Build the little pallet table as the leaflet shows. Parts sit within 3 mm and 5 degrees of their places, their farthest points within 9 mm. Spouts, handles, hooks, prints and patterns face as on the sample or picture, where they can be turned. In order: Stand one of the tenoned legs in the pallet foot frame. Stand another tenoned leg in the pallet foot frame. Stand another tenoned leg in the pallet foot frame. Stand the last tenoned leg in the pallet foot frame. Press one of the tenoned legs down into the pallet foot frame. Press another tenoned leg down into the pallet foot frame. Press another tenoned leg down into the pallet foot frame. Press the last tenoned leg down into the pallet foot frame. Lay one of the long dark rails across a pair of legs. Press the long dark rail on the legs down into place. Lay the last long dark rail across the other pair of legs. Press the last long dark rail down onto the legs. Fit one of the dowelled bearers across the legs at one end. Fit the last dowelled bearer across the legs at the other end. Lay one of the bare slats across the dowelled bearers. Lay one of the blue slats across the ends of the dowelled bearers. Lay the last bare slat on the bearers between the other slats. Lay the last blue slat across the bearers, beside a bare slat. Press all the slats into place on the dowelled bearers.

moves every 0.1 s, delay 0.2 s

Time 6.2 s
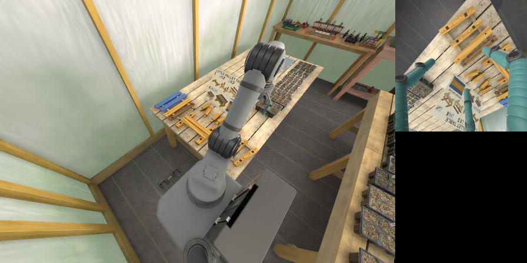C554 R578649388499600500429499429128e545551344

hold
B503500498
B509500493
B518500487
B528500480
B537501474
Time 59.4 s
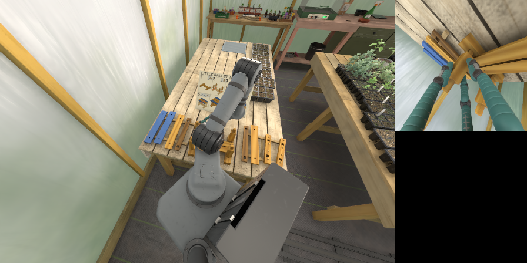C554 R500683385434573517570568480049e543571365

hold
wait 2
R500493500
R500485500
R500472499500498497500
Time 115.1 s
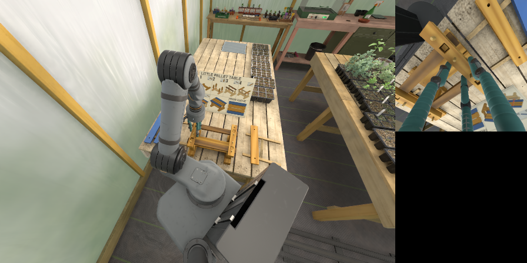C554 R494673370500600499403500526050e482553336

R499505500
hold
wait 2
R499503500501500500512
R499501501
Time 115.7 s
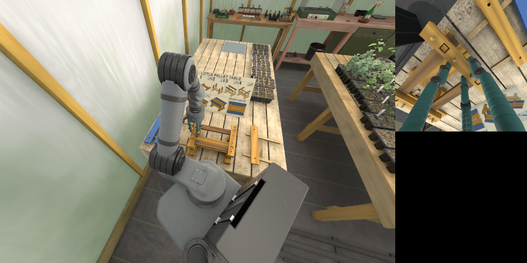C554 R494673370500600499403500526049e482553336

hold
hold
hold
hold
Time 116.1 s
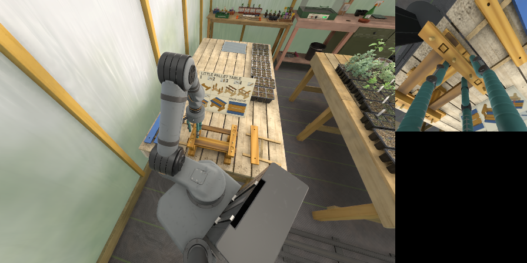C554 R494674370500600500403500526062e482553336

hold
hold
R500492499500500500524
R501483500
R500469501
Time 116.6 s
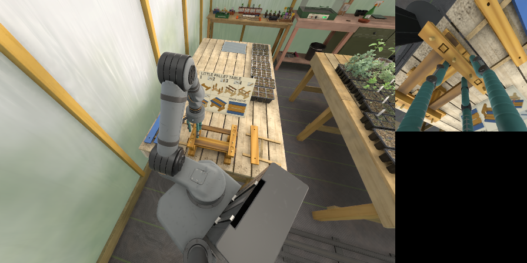C554 R494672370500600500403500526063e482552335

R498457502
R492454505
R485460510
R475482518
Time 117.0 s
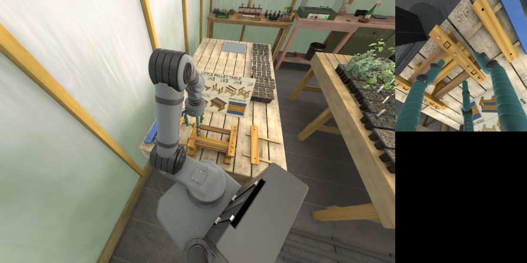C554 R493656371500600501403500526086e479546326

R467506524499499501500
R464525525
R466535523
R469541521
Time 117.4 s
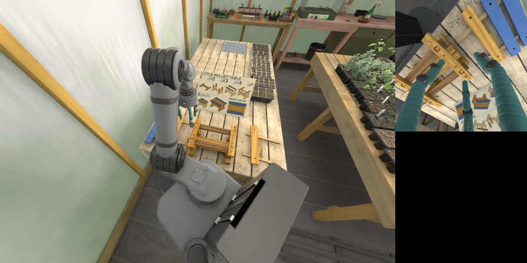C554 R481656380500600499403500525086e474549332

R471544519
R472546519501500501500
R473546518
R476546516501499501500
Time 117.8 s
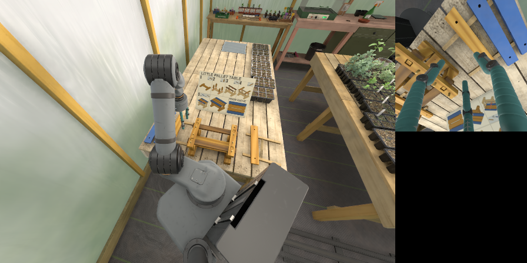C554 R470671388500600498403500525086e470557343

R479543514
R486533510
R492522506
R497510502
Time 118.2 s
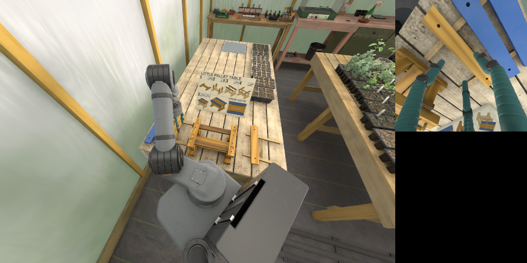C554 R460691394499600498403500525086e464573356

R499503500501500501500
hold
hold
hold
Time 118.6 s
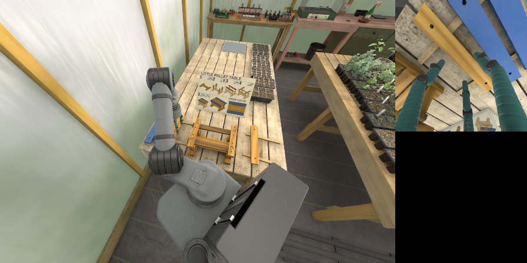C554 R459694395499600499403499525086e463575358

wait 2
R500507500
R500513500
R500516500
R500514500501500500500
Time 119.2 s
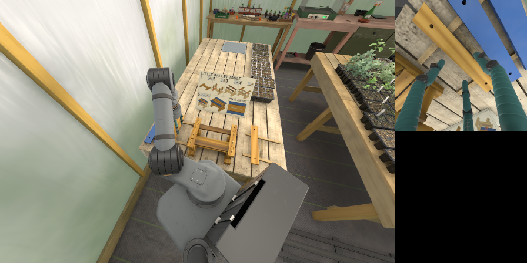C554 R459696395498600499403499525086e463576359

R500512500
R499510500500500500476
R499507501
R498503501
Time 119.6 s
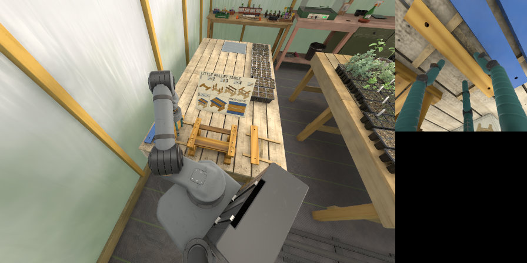C554 R459701395499600500403499525086e463579360

R499501500
hold
hold
hold
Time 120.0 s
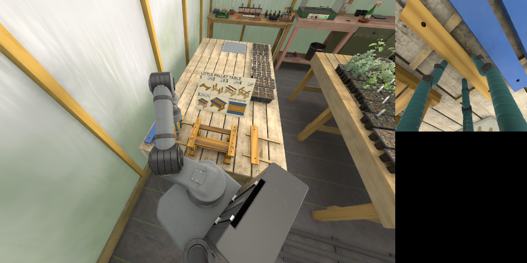C554 R458703395499600499403499525072e462581361

hold
R500493500
R501483499500501500500
R502468499500505500500
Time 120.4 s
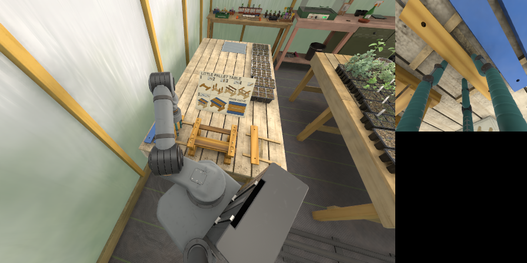C554 R458703395499600499403499525071e462580361

R504457498500511500500
R508452494500516499500
R512454492500518499500
R516457488499519500500
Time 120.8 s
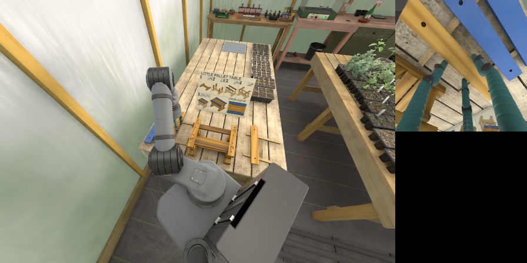C554 R459691394498600500406499533071e464572356

R520460486499519500500
R525463484499519500500
R528467481499519500500
R530471479499519500500
